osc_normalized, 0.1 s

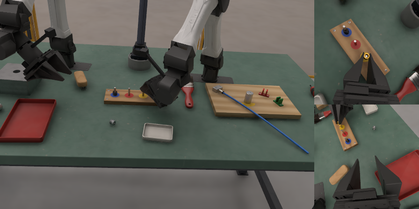R 343 -200 116, 13 69 -71, 98 -18 0, 45. L 267 48 50, -42 -51 -75, -77 63 1, 15. Camera 1151 122 576, -83 -2 -56, -7 99 7

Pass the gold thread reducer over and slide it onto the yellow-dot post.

[0.000, 0.000, 0.000, 0.000, 0.000, 0.000, -0.20, 0.000, 0.000, 0.000, -0.007, 0.004, 0.005, 0.87]
